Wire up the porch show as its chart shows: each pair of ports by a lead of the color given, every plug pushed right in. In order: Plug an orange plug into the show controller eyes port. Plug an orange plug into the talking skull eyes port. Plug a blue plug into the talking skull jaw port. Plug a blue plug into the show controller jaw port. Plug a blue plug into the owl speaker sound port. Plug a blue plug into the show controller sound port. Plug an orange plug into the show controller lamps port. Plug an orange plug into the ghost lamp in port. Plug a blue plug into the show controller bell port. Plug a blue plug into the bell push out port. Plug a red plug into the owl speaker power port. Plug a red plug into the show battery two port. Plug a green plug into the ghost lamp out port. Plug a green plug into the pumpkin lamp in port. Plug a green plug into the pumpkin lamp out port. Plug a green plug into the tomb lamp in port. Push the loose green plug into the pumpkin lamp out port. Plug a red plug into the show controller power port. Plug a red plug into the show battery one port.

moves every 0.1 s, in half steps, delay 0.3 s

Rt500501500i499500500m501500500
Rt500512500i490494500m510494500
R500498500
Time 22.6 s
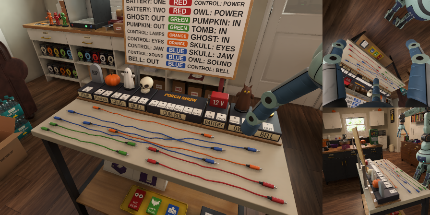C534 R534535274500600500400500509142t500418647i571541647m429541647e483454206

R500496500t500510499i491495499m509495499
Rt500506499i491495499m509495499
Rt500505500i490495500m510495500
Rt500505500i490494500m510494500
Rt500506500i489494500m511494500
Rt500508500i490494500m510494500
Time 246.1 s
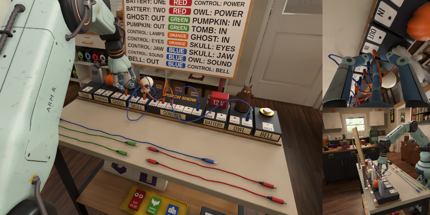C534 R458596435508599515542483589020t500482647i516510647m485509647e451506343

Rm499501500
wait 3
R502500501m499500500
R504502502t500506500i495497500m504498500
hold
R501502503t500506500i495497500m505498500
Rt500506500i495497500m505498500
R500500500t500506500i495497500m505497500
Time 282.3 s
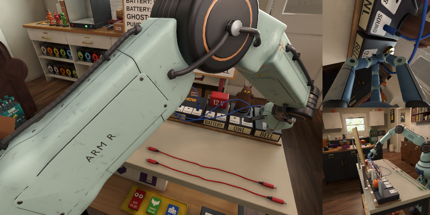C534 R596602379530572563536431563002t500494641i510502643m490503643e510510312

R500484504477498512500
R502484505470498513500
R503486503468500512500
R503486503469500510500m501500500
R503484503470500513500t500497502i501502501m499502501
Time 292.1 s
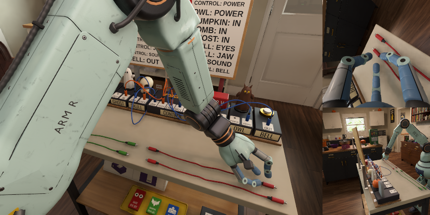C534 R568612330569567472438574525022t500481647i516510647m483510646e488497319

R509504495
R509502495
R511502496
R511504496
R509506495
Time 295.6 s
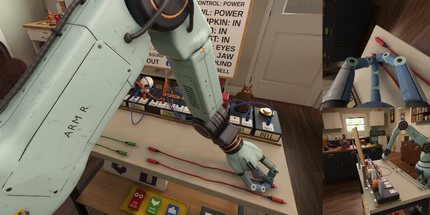C534 R573616328568568473438573527002t500494641i510502643m490501643e492500320

R499446513541530516500
R497448516541530516500i482494489
R495454522543530517500m519495488
R490462528542530519500
R488466536542530519500
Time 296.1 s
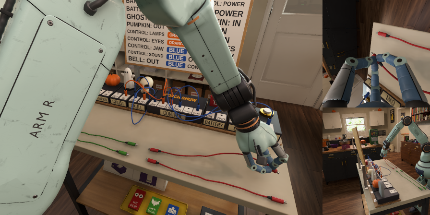C534 R572601331553583483441550563001t500494641i510502643m490502643e486490310

R486476542541530516500
R484484546541530516500
R484490547542530519500
R484492547542530519500
R484494547543530517500m519496488
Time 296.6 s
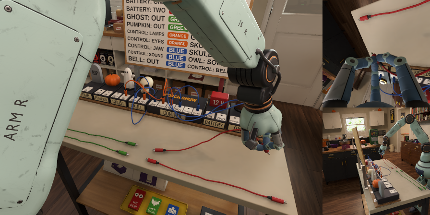C534 R569592341539592506459512591001t500494641i510502643m490502643e482485304

R482494547543530517500
R482494547542530519500
R482496547542530519500
R485500548543530517500
R487502549543530517500
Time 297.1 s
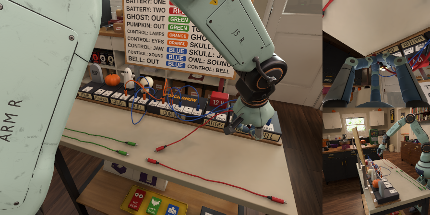C534 R564590355530590533488470594001t500494641i510502643m490502643e482485303

R491508551543530517500
R497514551541528516500
R506522551533524515500
R513528554524518510500
R515530555515508505500
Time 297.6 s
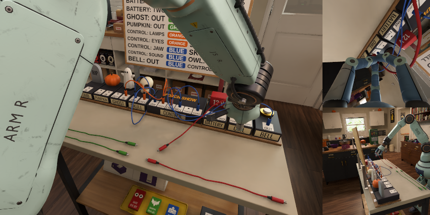C534 R562590369531576557520436574001t500494641i510502643m490502643e483486304

R515530550t500508496i481492488m519493488
R513526541502500501500
R511520529
R507510514i480492488m520492488
hold
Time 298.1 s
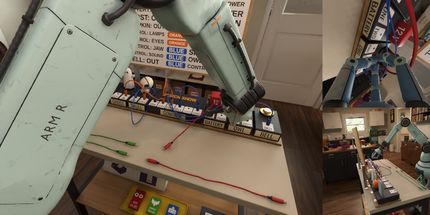C534 R566597383533568565531427561001t500495641i510502643m490502643e490493311

Rt500508495
Rt500509495m520493487
Ri479492487
hold
Rm521492486
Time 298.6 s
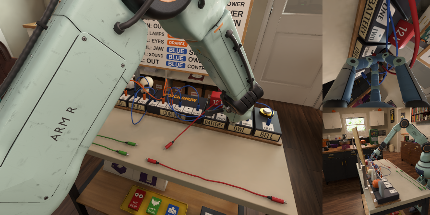C534 R567598386533568565531427561001t500495642i510502644m490501644e492496313

Rt500509495
hold
hold
Ri479491486
R499502502498500499500
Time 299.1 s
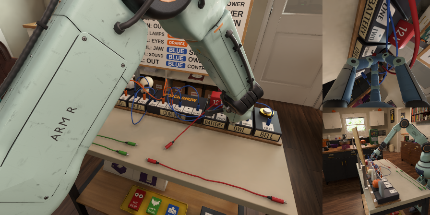C534 R567598386533568565531427561000t500496642i510502644m490501644e492496313

R501502507496500500500
R502502510493500501500
R502504510493500501500
R503504508494500499500
R505504509494500499500
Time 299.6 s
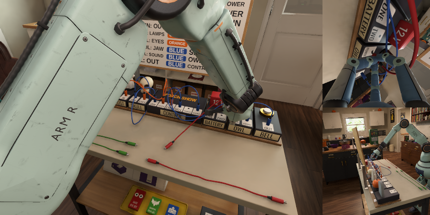C534 R567599387533570564531428562000t500496642i510502644m490501644e492496314

R506506507
R507506505
R505506504
R502506501
R498506499
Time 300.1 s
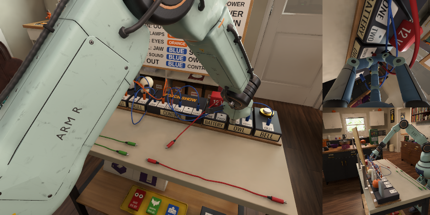C534 R568600389533573560531432566000t500496642i510502644m490501644e493498316

R498508499
Rm522492486
R500508500
R500508500
hold
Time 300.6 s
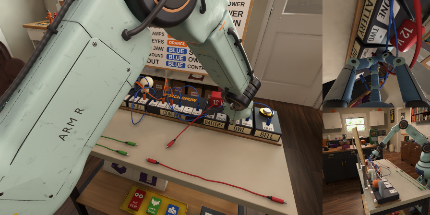C534 R569601389533573560531431566000t500496642i509503644m490501644e493499316

Ri479490486
hold
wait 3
R497508501t500511494i476489483m525490483
Rt500512492i474487481m527489480
R497510501t500513492i474487480
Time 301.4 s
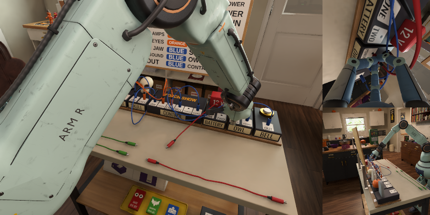C534 R569601389533572560531431565000t500496642i509503644m490501645e494499316

Rm528488479
R498512499
Ri473486479
hold
hold
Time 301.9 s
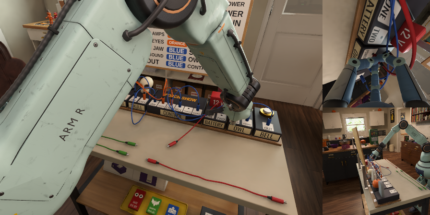C534 R569602389533572560531431565000t500498641i509504645m490502645e494499316

hold
R497506501t500510493i476487482m526489481
R497502501t500500499i487494492m515495491
R497500501t500489504i500502500m501503500
R497498501497500501500t500486505i506505502m495506502
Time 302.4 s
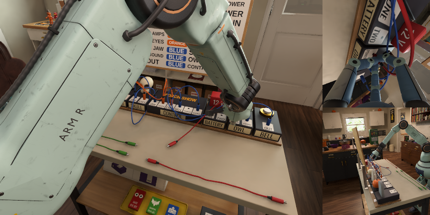C534 R569602389533572561531431565000t500498641i509504645m489502645e494499316

R498494504489498504500i506506502m495507502
R499488506483496510500i506505502m496506502
R502486505477496512500i502502501m499503501
R503486503474498515500m500501500
R504486502471498516500i500499500
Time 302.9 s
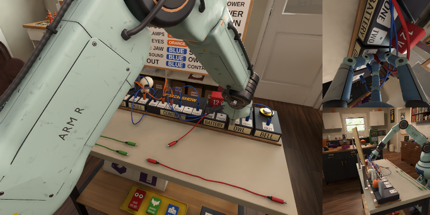C534 R568601390531576557532435569016t500484646i514508646m485507647e493499317

R504486502470496513500
R505486504470496513500
R506488507469498515500
R507492510472498514500
R510494513475498513500
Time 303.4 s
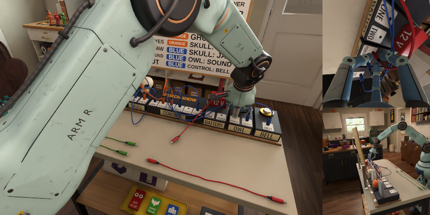C534 R568598390518591536536460584019t500483647i515508647m485509647e495502319

R507496510483498510500
Ri499501500
R499500502
Rm501501500
hold
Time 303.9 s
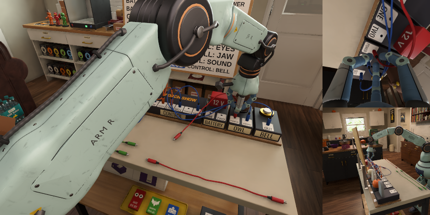C534 R570596392506599516538483591018t500483647i515508647m485508647e501514327

hold
R500500500498500499500
hold
hold
hold
Rm500501500
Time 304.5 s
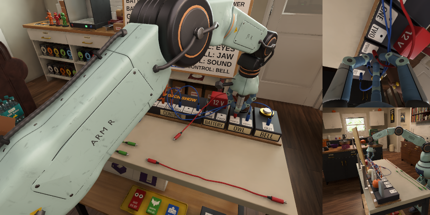C534 R570596392506599516538483591017t500483647i514509647m486508647e501515327

Ri501500500m499501500
hold
hold
hold
hold
Rm500501500
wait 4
R498500504
R495500507t500505500i496498500m504499500
Rm504498500
R499502502t500505500i495498500m504498500
R501504498t500505500i495498500m504497500
